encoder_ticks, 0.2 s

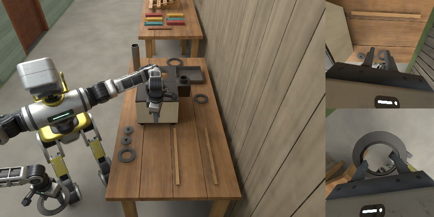R joints 103 47 -110 123 -89 76 -61, 357 -165 64, 0 0 -100, -71 -71 0, 71. L joints 147 81 -118 110 -73 113 -103, 331 398 256, 0 0 -100, 74 -68 1, 30. Torso joints 226. Base. Camera 1031 1 1065, -63 39 -68, 53 85 -1
3218,2587,792,3451,1039,2917,1356,71,3715,2973,700,3296,1223,3330,881,30,226,0,0,2048

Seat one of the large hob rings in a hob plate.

3219,2587,793,3452,1041,2919,1356,74,3715,2974,700,3297,1222,3330,881,30,226,0,0,2043
